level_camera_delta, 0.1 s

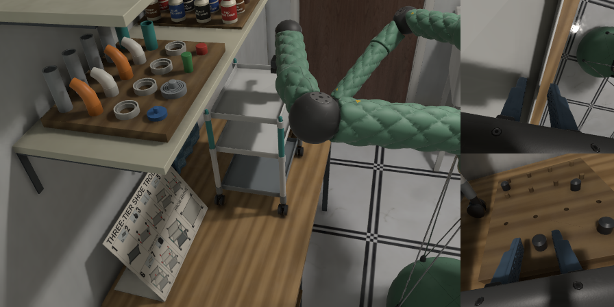R 147 1233 1634, -85 45 27, 31 0 95, 40. L 117 858 1317, -1 100 0, 96 1 -29, 30. Base. Camera 1298, -6 65 76, 100 10 0

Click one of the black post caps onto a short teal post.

R488517504501500500500 L498474488 B500500500
